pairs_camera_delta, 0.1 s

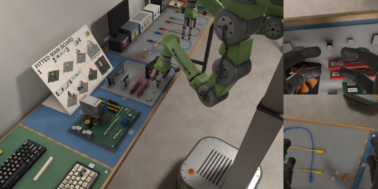R 277 -376 1469, 2 72 69, -32 66 -68, 126, tips 18 -74 147, 18 74 147, -18 74 147, -18 -74 147. L 91 -83 1342, -17 63 76, -56 57 -60, 28, tips 18 22 130, 18 -22 130, -18 -22 130, -18 22 131. Base. Camera 930, -2 -72 -69

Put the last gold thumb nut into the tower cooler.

R: position x=+0 y=+0 z=+0 rotation rx=-0.1 ry=+0.0 rz=+0.0 | L: position x=+16 y=-13 z=+46 rotation rx=+1.0 ry=-6.6 rz=-5.1 grip=+1 thumb thumb_x=+0 thumb_y=+1 thumb_z=+0 index index_x=+0 index_y=+0 index_z=+0 middle middle_x=+0 middle_y=+0 middle_z=+0 ring ring_x=+0 ring_y=+1 ring_z=+0 | base forward=+0 left=+0 turn_left=+0.0
